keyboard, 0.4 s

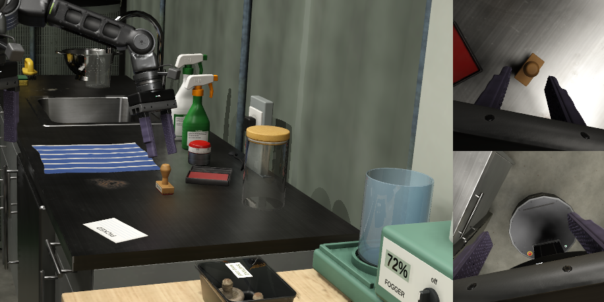R -416 337 1342, 0 100 0, -41 0 -91, 110. L -130 444 1765, 25 94 -24, -70 0 -71, 50. Camera 541, 1 24 97, 100 -6 0

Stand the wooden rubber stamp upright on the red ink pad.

L> d1 f5 s2
